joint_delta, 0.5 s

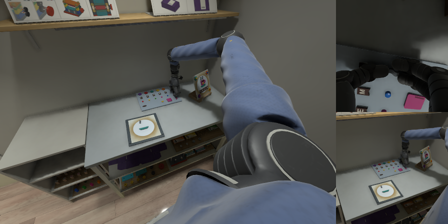R joints 101 57 -127 66 -68 16 -68, 803 -739 813, -1 0 -100, -98 21 1, 10, tips 0 -17 158, 15 9 159, -15 22 160. Torso joints 674. Camera 119 -64 1494, 54 -48 -69, -66 -75 0

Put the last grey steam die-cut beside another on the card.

R503500500499496500498490t500503498i500500500m500497499
